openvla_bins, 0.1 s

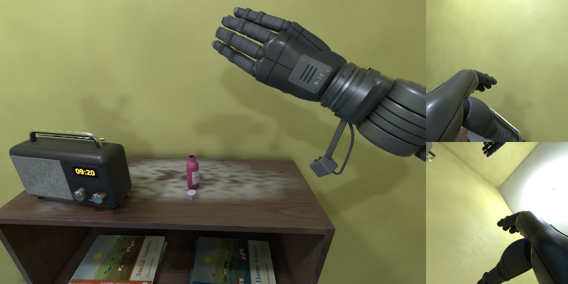R 61 -143 344, -34 -58 74, -86 -14 -50, 96, tips 15 -12 123, 21 106 124, 4 106 125, -13 107 122, -28 104 102. L -319 -66 247, 32 -6 94, 78 58 -23, 96, tips 15 12 123, 21 -106 124, 4 -106 125, -13 -107 122, -28 -104 102. Camera 366, 0 -91 -42

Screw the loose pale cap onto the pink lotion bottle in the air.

135 144 146 95 131 144 255 128 128 128 128 128 128 128 128 128 128 128 128 128 128 128 128 128 128 128 128 128 255 128 128 128 128 128 128 128 128 128 128 128 128 128 128 128
